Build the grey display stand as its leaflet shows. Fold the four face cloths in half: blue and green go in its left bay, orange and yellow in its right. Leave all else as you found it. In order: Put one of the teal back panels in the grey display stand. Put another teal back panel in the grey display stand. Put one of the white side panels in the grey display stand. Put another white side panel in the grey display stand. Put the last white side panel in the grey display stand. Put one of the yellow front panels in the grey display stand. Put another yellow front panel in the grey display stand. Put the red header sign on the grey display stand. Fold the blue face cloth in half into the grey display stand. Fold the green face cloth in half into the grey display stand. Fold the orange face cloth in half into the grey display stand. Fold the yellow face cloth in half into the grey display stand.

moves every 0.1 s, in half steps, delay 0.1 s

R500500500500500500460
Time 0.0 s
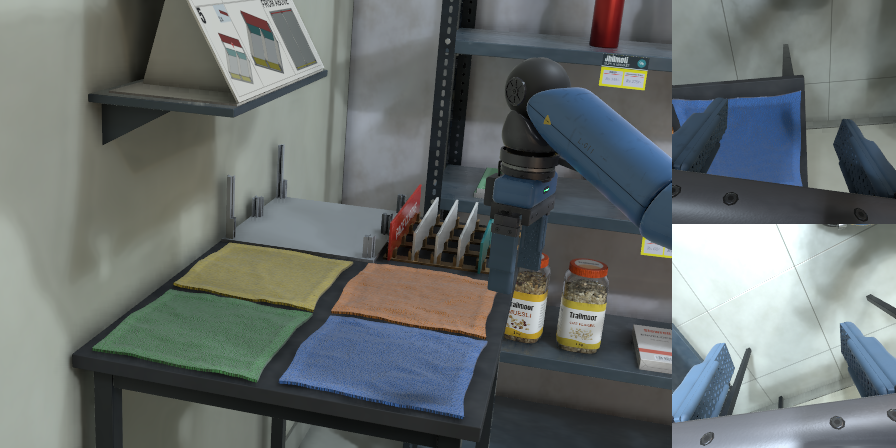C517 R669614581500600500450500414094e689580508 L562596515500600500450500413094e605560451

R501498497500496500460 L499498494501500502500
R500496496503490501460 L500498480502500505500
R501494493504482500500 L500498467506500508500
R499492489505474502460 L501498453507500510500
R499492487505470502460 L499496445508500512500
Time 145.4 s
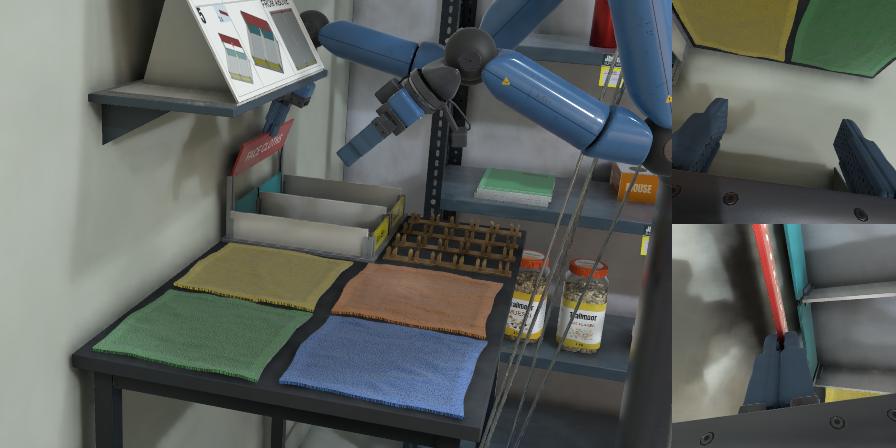C517 R470596716467594508591534476005e567550695 L511576593432570519473500404094e626562577

R489504501
R486502502
R486502502
R486502502
R484502503501500502506
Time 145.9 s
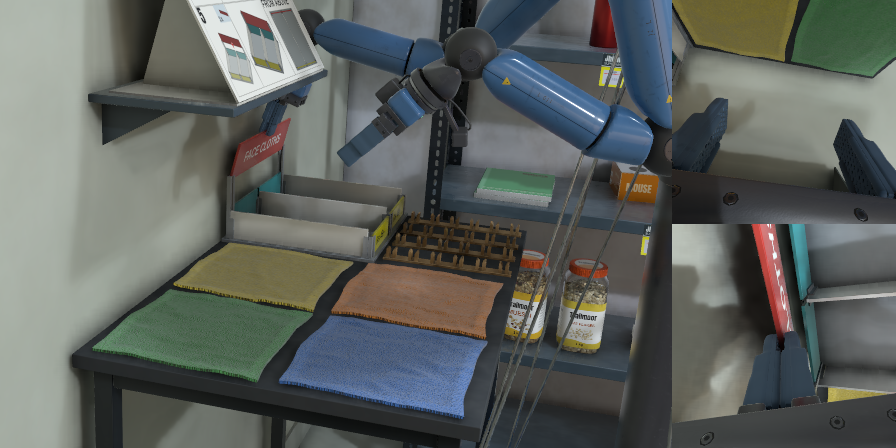C517 R468596717467594508591534476005e565548695 L511576593432570519473500404094e626562577

R484502503
R486504502501500502506
R487508501
R487512500499500503506
R488516499
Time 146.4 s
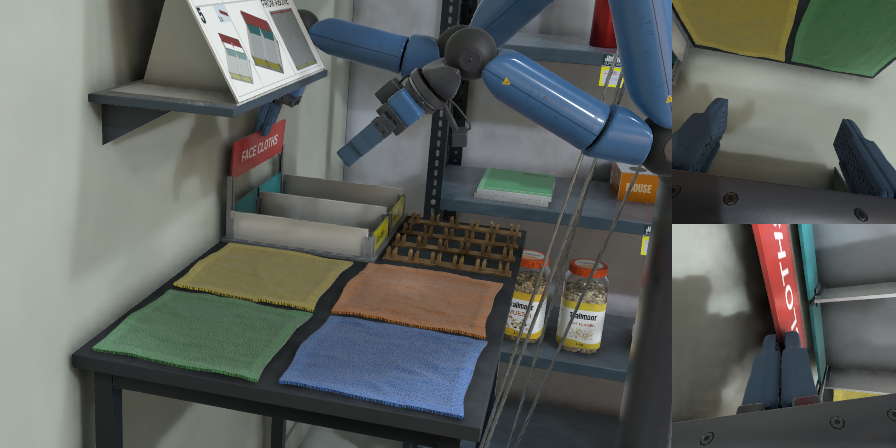C517 R466596718467594508591534476006e563545696 L511576593432570519473500404094e626562577

R493520499501500502506
R497524497
R498524496
R498516496
hold
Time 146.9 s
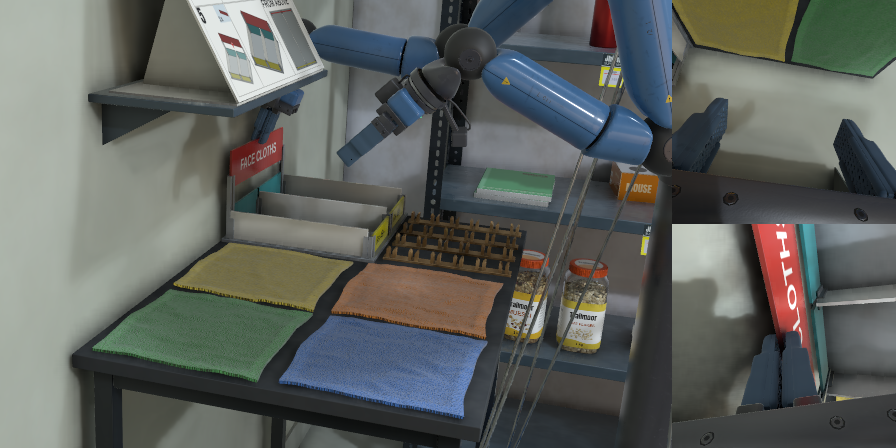C517 R465601718467594508591534476007e562545696 L511576593432570519473500404094e626562577

hold
hold
R499512498
R499520498
R499524498
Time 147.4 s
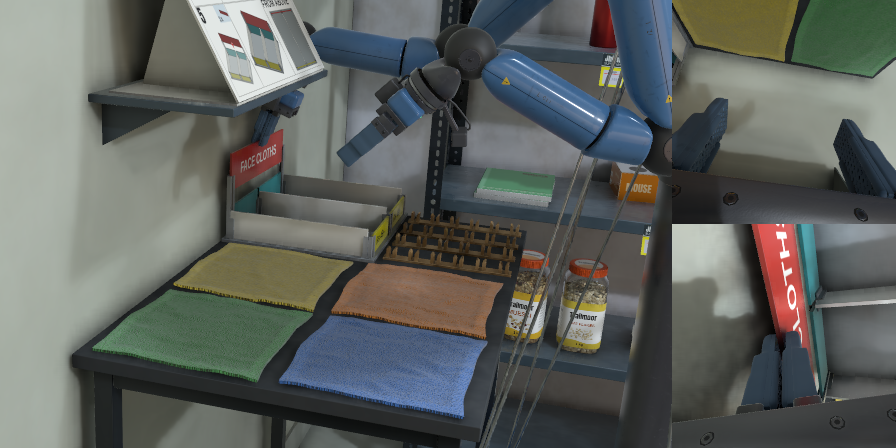C517 R465602718467594508591534476007e562545696 L511576593432570519473500404094e626562577

R499526498
R499526498
R499522498
R497520499
R497516499
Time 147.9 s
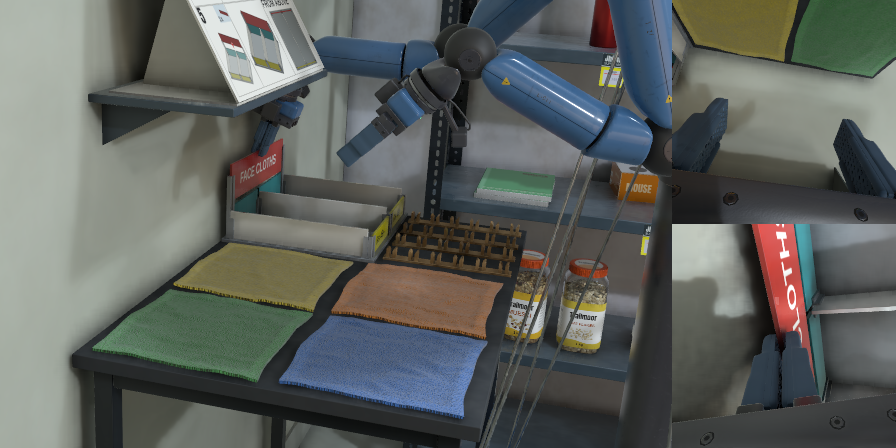C517 R465607718467594508591534476007e562545696 L511576593432570519473500404094e626562577

R499514498
R499514498
R499514498
R497514499
hold
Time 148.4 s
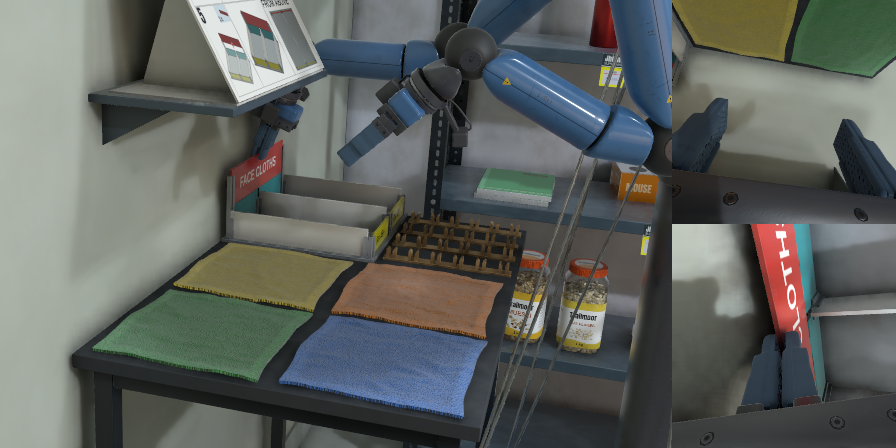C517 R465609718467594509591535476007e562544696 L511576592431570519473500404094e626562577

R500516500
hold
hold
R500510500497500499510
R500506500
R498504501
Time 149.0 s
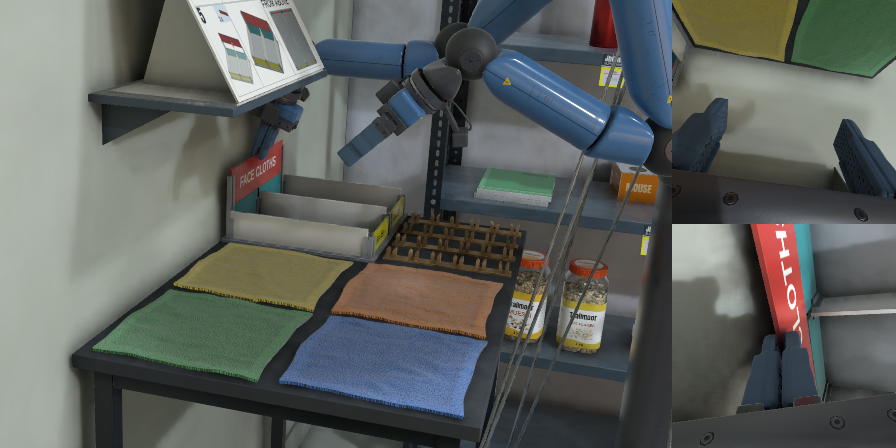C517 R465609718466594509591535476007e562544696 L511576592432570519473500404094e626562577

R498502501
hold
hold
hold
hold
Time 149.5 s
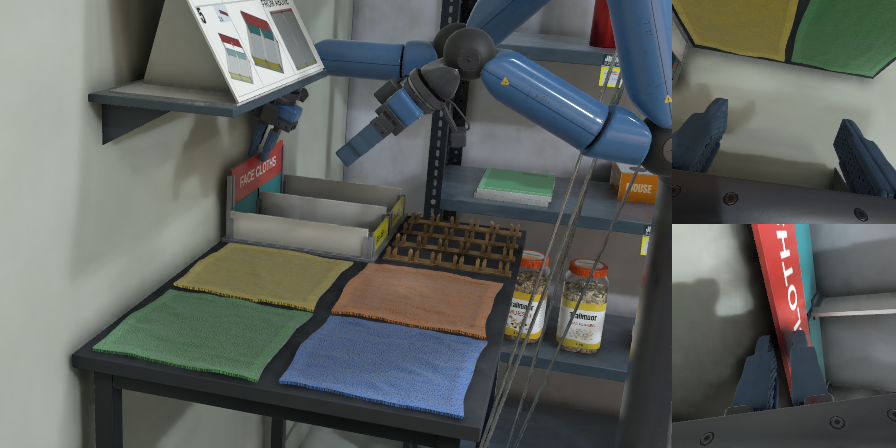C517 R464609718467594508591534476017e561544696 L511576593432571519473500404094e626562577

hold
hold
R507482497 L502506499501494497464
R517466494 L504512498504488494500
R537462485 L507518497506480489500
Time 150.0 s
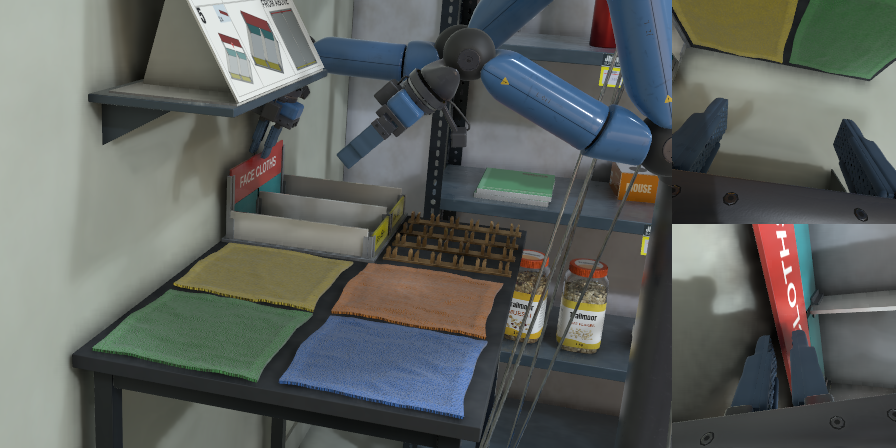C517 R465606717467594508591534476017e562545696 L511577593432571517476501403094e626562577

R557466476 L508522494507474486500
R571474468 L508524494507474486500
R576482463500500500540 L509524496508474483500
R573492458499500498540 L509524496508474483500
R567500449499502494540 L509526496506474484500
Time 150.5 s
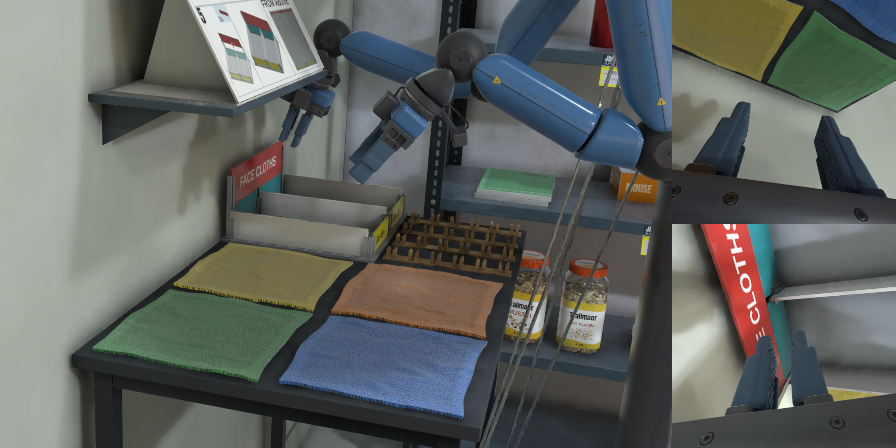C517 R483599710466594508591535476017e578557691 L513583591440580507501509400058e623563574

R561508441498504492540 L509526496507472486500
R559512438496504491535 L506524495509472485500
R560514433496504491500 L509524496508474483500
R557514432496504491500 L510526498506474484500
R558516434496504491500 L510526498506474484500
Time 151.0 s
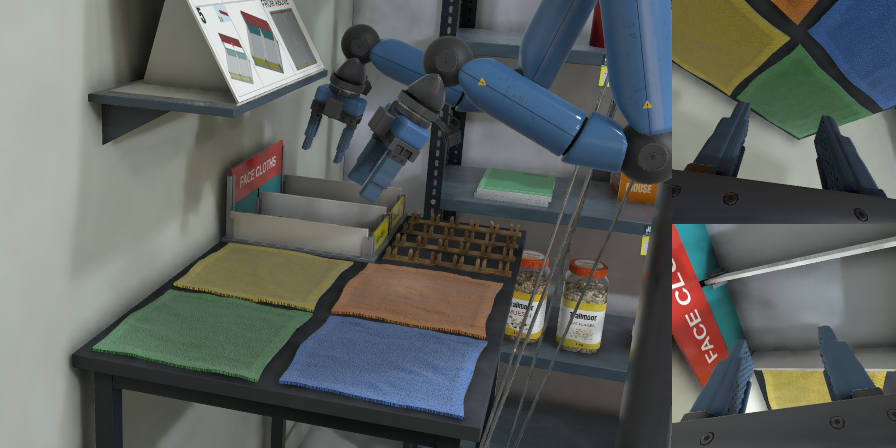C517 R500601693473596507592528472059e592563685 L516591590452588499528514405058e618564573

R558516434498504490500 L511524495508474483500
R557516432498504490500 L511524495509472485500
R555514433496502491500 L510524498507472486500
R552512430496502491500 L510524498506474484500
R548512427496504491500 L510524498508474483500
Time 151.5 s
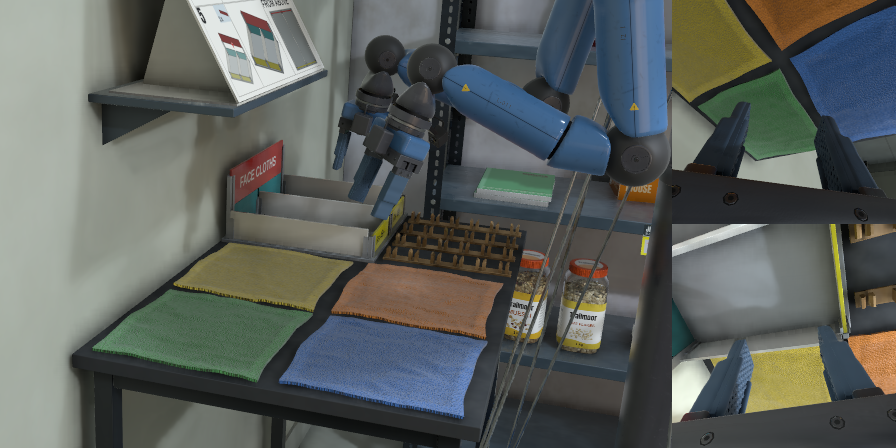C517 R516605675482598505593519468059e603566681 L518598589466594494554514417058e613566574

R545512426496504491500 L510524498509474485500
R542512424496504491500 L510524498507474486500
R541512422496504491500 L509522500506474484500
R539512423496502491500 L509524500508472483500
R539512423496502491500 L510524498509472485500
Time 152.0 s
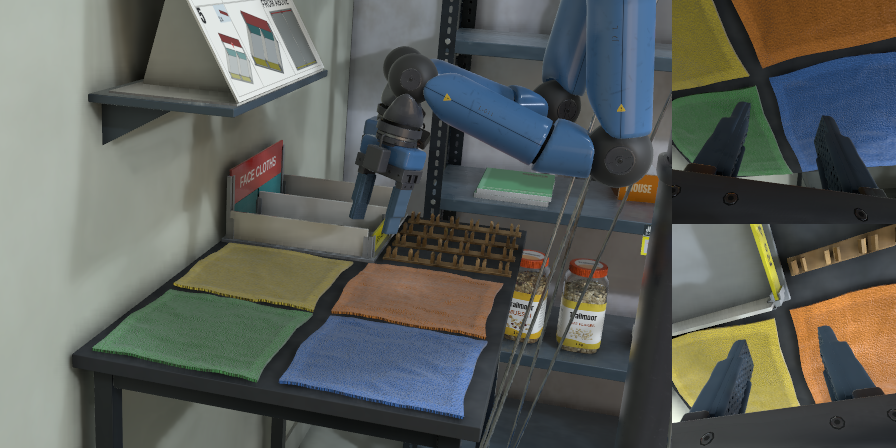C517 R528609653490599503593510464059e607567678 L521604589482598494575510435058e608567576

R539510423496504491500 L510522498509474485500
R539510423498504490500 L511522499507474486500
R540510424498504492500 L511522499507474486500
R533508437497502493500 L508518498505480487500
R522506457 L504512500505486491500
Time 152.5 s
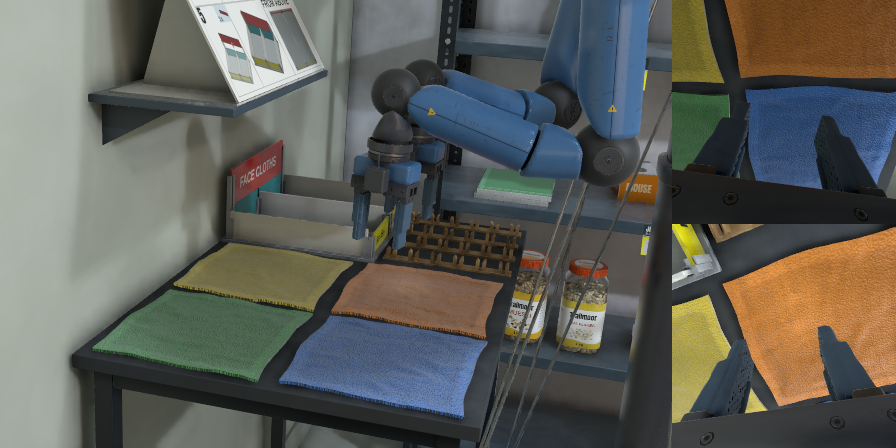C517 R539612633498600502592502461059e607567674 L524611589497600499590502456058e603567577

R510502478 L503506501503492497500
R504500494497502499500
hold
R501500502500500500500
hold
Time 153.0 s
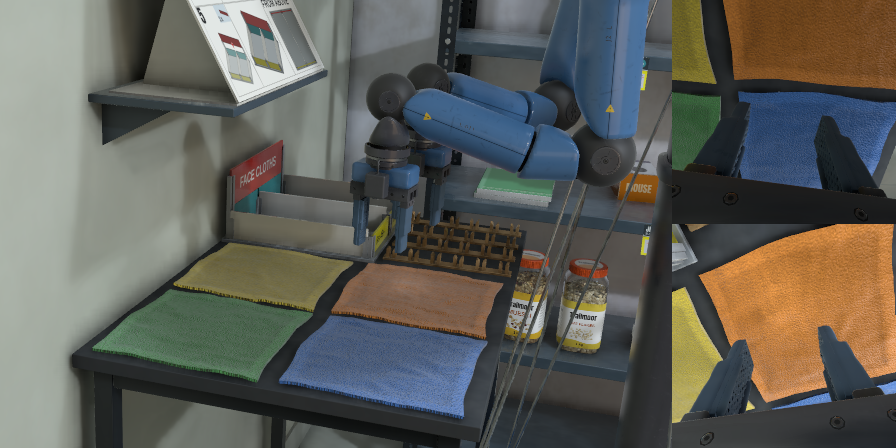C517 R541612628500600500592500460059e607566673 L524612589500600500592500461058e602568578

hold
B500505502
L500500500 B500514506
B499525511
B499534514
B499542517
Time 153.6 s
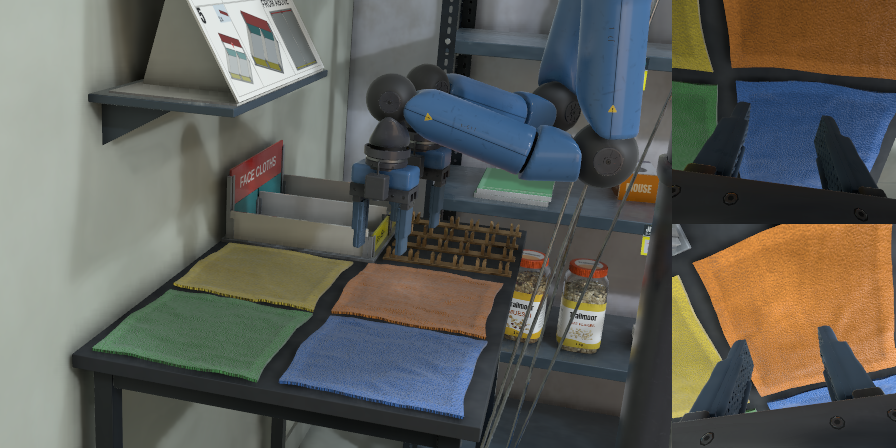C517 R540612623500600499592500462059e604566667 L524612583500600499593500462058e602568572

B498546519
B498548520
B498548520
R502498504 B499545519
B499539517
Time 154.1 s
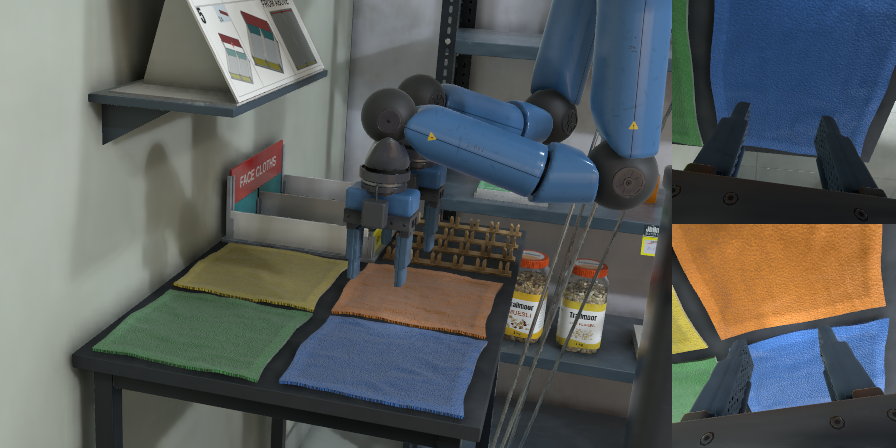C517 R535612590500600500595500469059e596566640 L522612549500600500595500469058e600568545

B499533515
B499525511
B499515507
hold
hold
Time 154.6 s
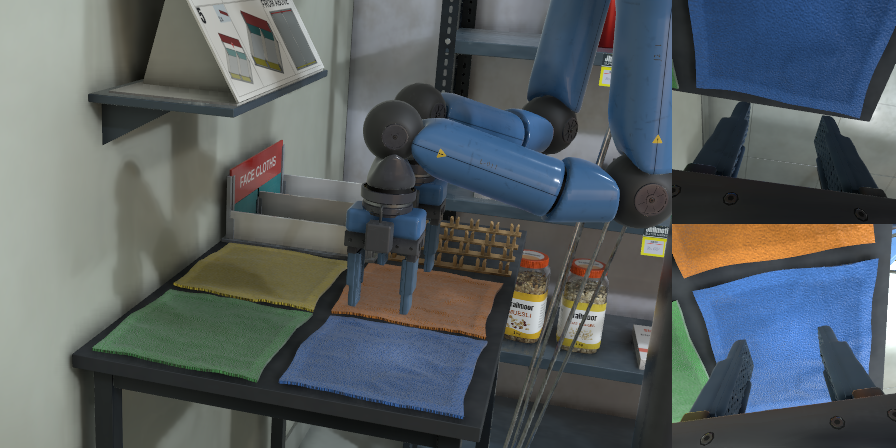C517 R533612569500600501596500473059e592566623 L522612527500600501597500474058e601568528

hold
hold
hold
hold
hold
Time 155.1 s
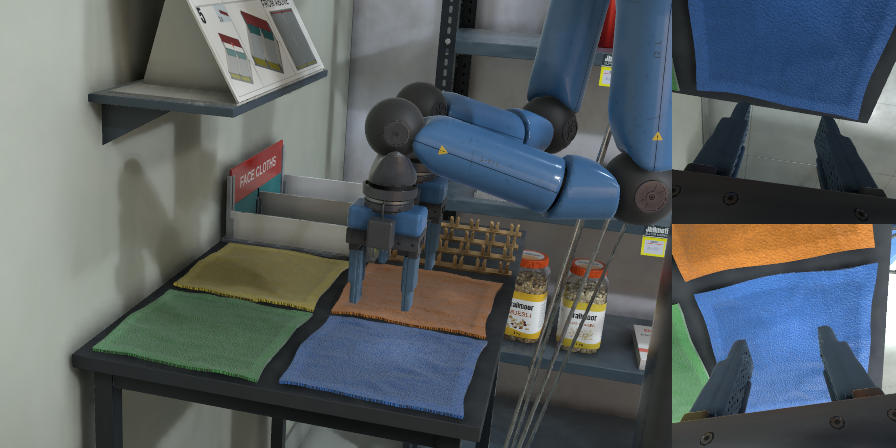C517 R533612571500600500596500473059e592566623 L522612529500600500597500474058e601568528

hold
hold
hold
L501500502
R499512498e500512500 L499512498e500512500
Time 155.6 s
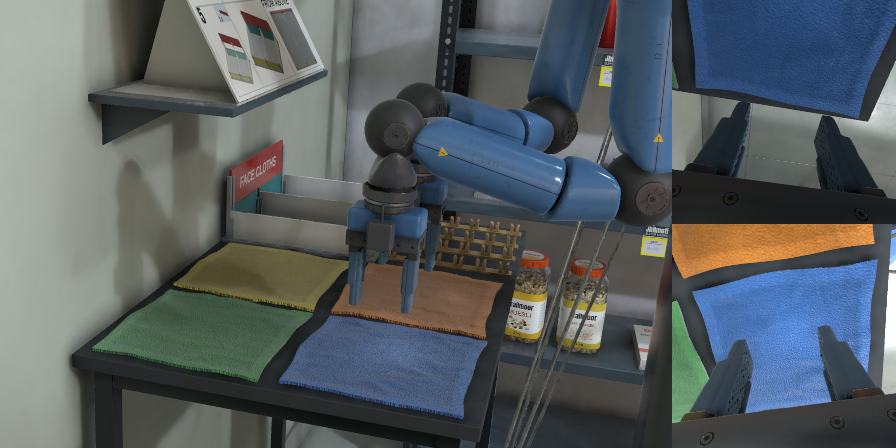C517 R533612570500600500596500473059e592566623 L522612528500600500597500474058e601568528

R499528498e500528500 L499528498e500528500
R500540500e500540500 L499540498e500538500
R500546500e501542502 L500546500e502540499
R500546500e500542500 L501546502e502540499
R500536500e500540500 L501536502e500540500
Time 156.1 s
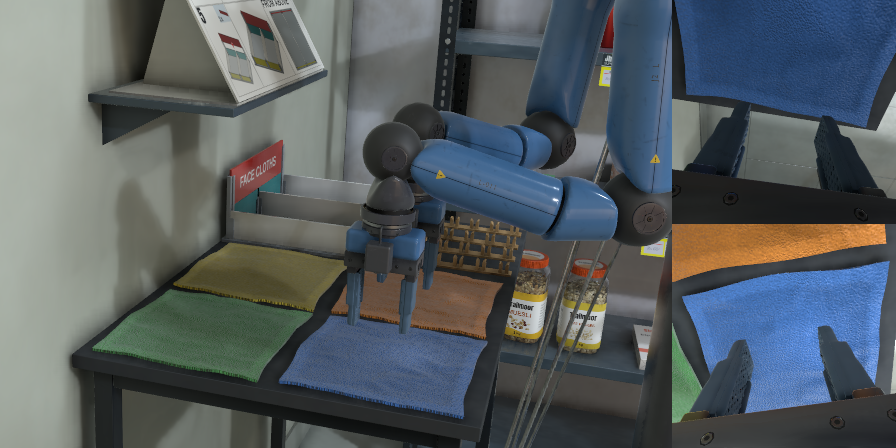C517 R533621570500600500596500473059e592574623 L522621528500600500597500474058e601575528

R500520500e500532500 L500520500e498532501
hold
hold
hold
hold
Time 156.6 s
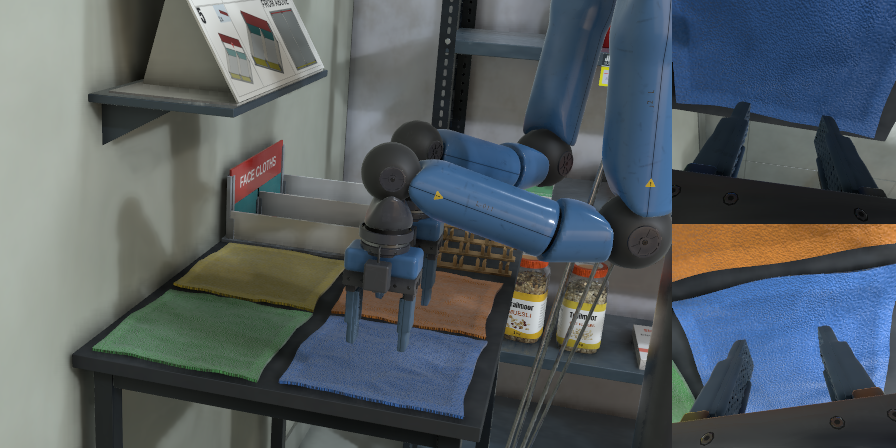C517 R533626570500600500596500473059e592580623 L522626528500600500597500474058e601581528

R504512509500502500500 L502512508500502500500
R507524516 L500526515500504500500
R506534513499502498500 L501536513
R502540504 L502540504
R500540500 L500540500
